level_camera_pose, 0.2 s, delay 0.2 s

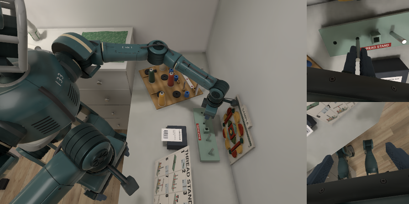R -123 484 104, 0 100 0, -41 0 -91, 110. L 245 747 429, 0 100 0, -41 0 -91, 9. Base. Camera 858, -3 82 57, 100 4 0
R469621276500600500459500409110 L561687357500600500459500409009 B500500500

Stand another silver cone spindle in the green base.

L561689358500600500459500409006
